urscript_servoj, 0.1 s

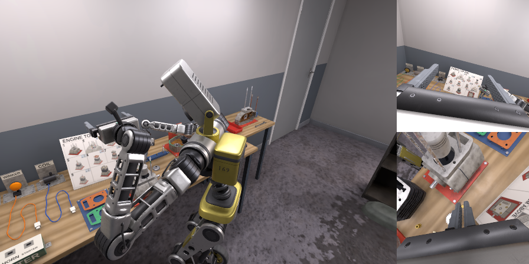R joints 50 29 -43 77 -100 97 -78, 482 -134 117, -18 47 -87, 93 37 0, 7. L joints 46 65 38 135 -83 87 28, 304 289 587, 89 -45 -7, -45 -89 3, 110. Torso joints 414. Base. Camera -195 778 893, 30 -83 -47, -93 -36 4
servoj([0.8755, 0.5052, -0.7472, 1.3429, -1.7422, 1.6969, -1.3527]) # right
rq_move(240) # right
servoj([0.7954, 1.1306, 0.6658, 2.3543, -1.4511, 1.5242, 0.4949]) # left
rq_move(0) # left
set_torso([0.414])
set_base([0.000, 0.000, 0.0000])

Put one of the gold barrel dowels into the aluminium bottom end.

servoj([0.9738, 0.3771, -0.8604, 1.2692, -1.7107, 1.7894, -1.5253]) # right
rq_move(254) # right
servoj([0.7955, 1.1297, 0.6665, 2.3538, -1.4507, 1.5247, 0.4941]) # left
